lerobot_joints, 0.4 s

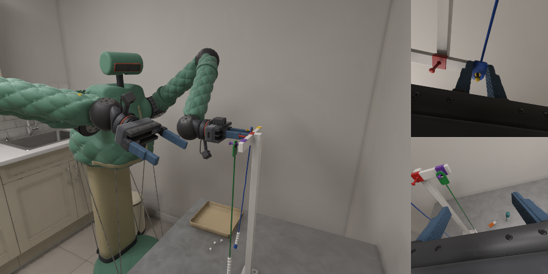R joints -17 115 18 116 42 -27 -104, 818 -491 471, 94 8 -34, 9 -100 0, 110. L joints 125 -6 -126 88 -146 78 122, 916 -236 464, 100 9 0, -9 100 0, 24. Torso joints 720. Camera 1167 -895 657, -50 82 -28, 85 52 1
{"right_j1.pos": -17.4, "right_j2.pos": 114.6, "right_j3.pos": 17.8, "right_j4.pos": 116.2, "right_j5.pos": 42.0, "right_j6.pos": -27.0, "right_j7.pos": -104.2, "right_grip.pos": 100, "left_j1.pos": 124.6, "left_j2.pos": -5.7, "left_j3.pos": -125.8, "left_j4.pos": 88.3, "left_j5.pos": -145.5, "left_j6.pos": 77.7, "left_j7.pos": 122.1, "left_grip.pos": 22, "t1.pos": 720.2}

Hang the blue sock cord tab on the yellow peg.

{"right_j1.pos": -17.5, "right_j2.pos": 114.6, "right_j3.pos": 17.8, "right_j4.pos": 116.2, "right_j5.pos": 41.9, "right_j6.pos": -27.1, "right_j7.pos": -104.2, "right_grip.pos": 100, "left_j1.pos": 124.7, "left_j2.pos": -5.9, "left_j3.pos": -126.4, "left_j4.pos": 88.3, "left_j5.pos": -145.4, "left_j6.pos": 77.5, "left_j7.pos": 122.6, "left_grip.pos": 0, "t1.pos": 720.7}
